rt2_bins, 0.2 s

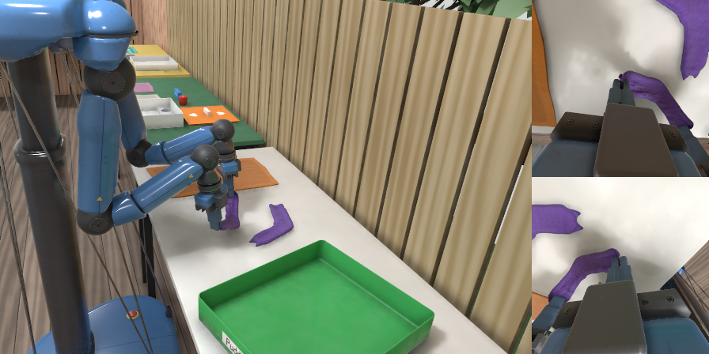R 341 -187 866, 15 2 -99, -77 -62 -13, 3. L 430 3 866, 11 -6 -99, 7 -100 7, 4. Base. Camera 86 -1263 1557, 32 85 -43, 95 -32 7

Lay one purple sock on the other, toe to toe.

0 158 125 133 129 124 120 254 164 122 133 131 132 119 255 128 128 128
